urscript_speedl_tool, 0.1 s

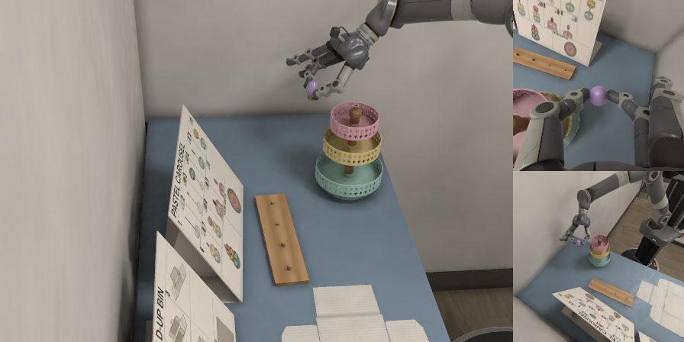R 168 996 1663, -68 69 -23, -39 -8 92, 27, tips 0 -27 175, 30 103 173, 0 24 177, -30 98 175. Base. Camera 1245, 1 61 79, 100 -1 0

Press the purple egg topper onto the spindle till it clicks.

speedl(in_tool([0.051, -0.136, -0.199, -0.17, 0.00, 0.13]), a=5)
rq_move(234)
set_thumb([0.000, 0.000, 0.000])
set_index([0.000, 0.000, 0.000])
set_middle([0.000, 0.000, 0.000])
set_ring([0.000, 0.000, 0.000])
set_base([0.000, 0.000, 0.00])
